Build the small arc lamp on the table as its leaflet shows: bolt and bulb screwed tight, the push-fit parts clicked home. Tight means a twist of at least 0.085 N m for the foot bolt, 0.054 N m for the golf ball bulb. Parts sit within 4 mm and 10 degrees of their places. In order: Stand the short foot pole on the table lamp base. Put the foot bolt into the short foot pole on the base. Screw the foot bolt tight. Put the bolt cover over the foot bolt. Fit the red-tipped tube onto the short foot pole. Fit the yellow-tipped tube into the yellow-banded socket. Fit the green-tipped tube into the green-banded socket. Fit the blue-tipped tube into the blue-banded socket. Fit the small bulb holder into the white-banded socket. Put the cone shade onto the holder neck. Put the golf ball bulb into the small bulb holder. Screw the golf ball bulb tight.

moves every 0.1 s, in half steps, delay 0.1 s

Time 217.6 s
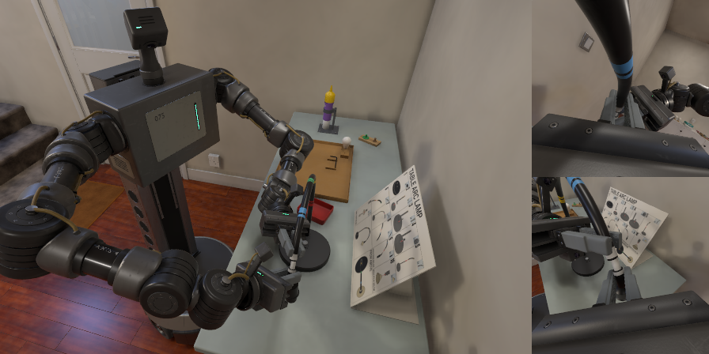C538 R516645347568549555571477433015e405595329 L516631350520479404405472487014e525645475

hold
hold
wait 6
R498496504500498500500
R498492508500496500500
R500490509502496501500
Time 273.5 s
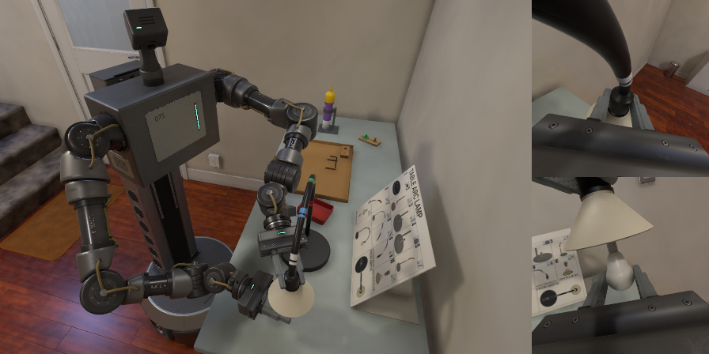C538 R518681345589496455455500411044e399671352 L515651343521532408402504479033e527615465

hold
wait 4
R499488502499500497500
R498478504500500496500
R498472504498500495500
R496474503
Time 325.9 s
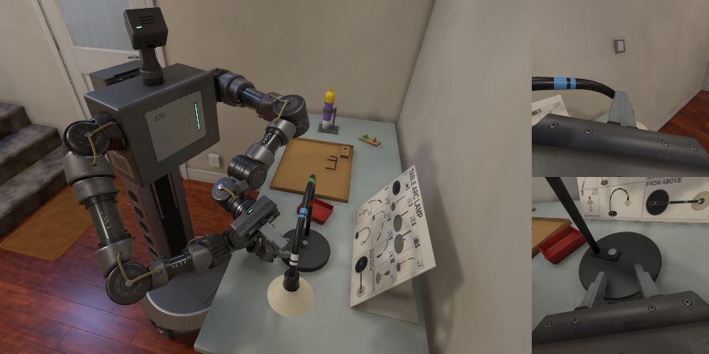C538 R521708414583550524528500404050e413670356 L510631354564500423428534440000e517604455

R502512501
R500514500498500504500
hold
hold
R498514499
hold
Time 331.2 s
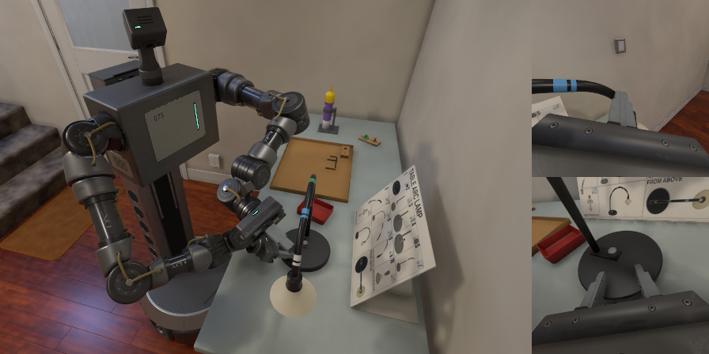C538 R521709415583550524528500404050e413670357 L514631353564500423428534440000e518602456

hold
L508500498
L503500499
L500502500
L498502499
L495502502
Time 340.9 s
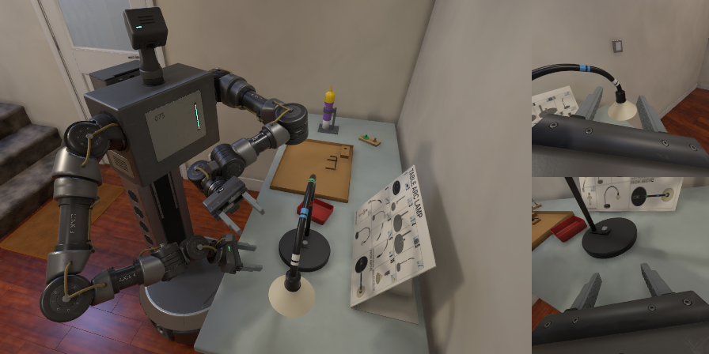C538 R493703401583550524527500404070e386663342 L491631372564500423427534440060e518611456

hold
hold
hold
hold
hold
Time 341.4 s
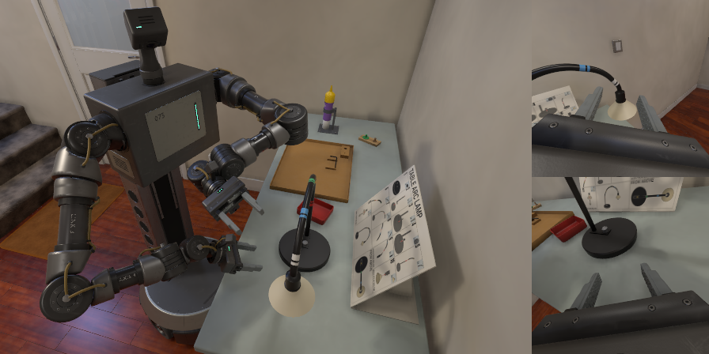C538 R493703401583550524527500404070e386663342 L491631372564500423427534440060e518611456

hold
hold
hold
hold
hold
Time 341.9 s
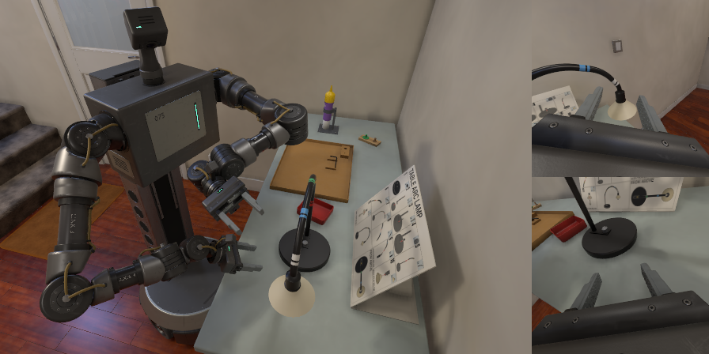C538 R493703401583550524527500404070e386663342 L490631372564500423427534440060e518611456

done
